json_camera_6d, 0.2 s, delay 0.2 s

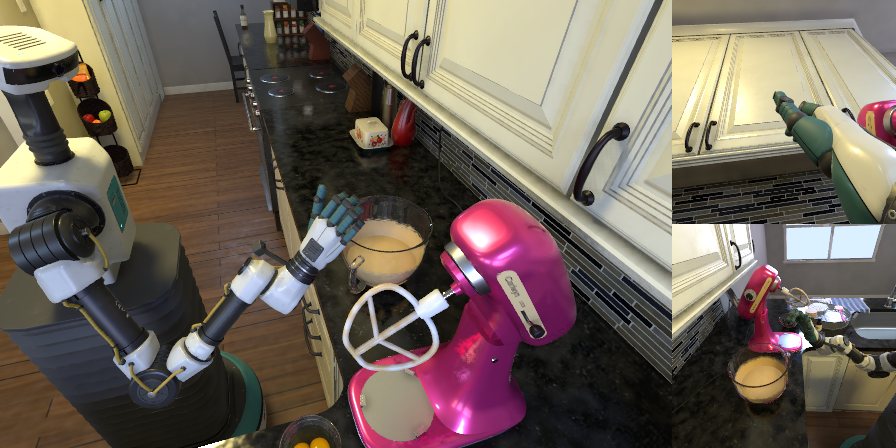R 27 -36 756, 65 -59 47, 18 -48 -86, 0, tips 65 96 80, 23 80 105, 5 84 111, -13 78 106, -31 68 91. Camera 730, 0 -79 -62
{"arm": {"position": [0.027, -0.036, 0.756], "rotation": [-0.735, -0.646, 0.206, 0.182, -0.480, -0.858], "gripper": 0.000, "thumb": [0.065, 0.096, 0.080], "index": [0.023, 0.080, 0.105], "middle": [0.005, 0.084, 0.111], "ring": [-0.013, 0.078, 0.106], "little": [-0.031, 0.068, 0.091]}}

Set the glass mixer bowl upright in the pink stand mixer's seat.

{"arm": {"position": [0.029, 0.009, 0.750], "rotation": [-0.618, -0.784, 0.053, 0.233, -0.247, -0.941], "gripper": 0.000, "thumb": [0.065, 0.096, 0.080], "index": [0.023, 0.080, 0.105], "middle": [0.005, 0.084, 0.111], "ring": [-0.014, 0.079, 0.106], "little": [-0.031, 0.068, 0.091]}}
